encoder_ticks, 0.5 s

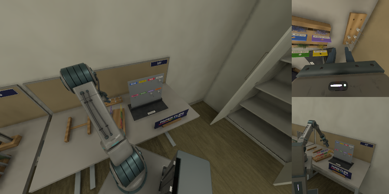R joints 29 39 -4 99 -45 37 -50, 496 -397 163, -6 -51 -86, 82 -52 25, 28. Torso joints 610. Base. Head -69 43. Camera -47 72 787, 26 -69 -68, -94 -35 0
2381,2496,2003,3173,1535,2465,1476,28,610,0,0,2048,1259,2535

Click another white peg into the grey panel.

2310,2658,1958,3011,1402,2485,1411,28,610,0,0,2048,1261,2535
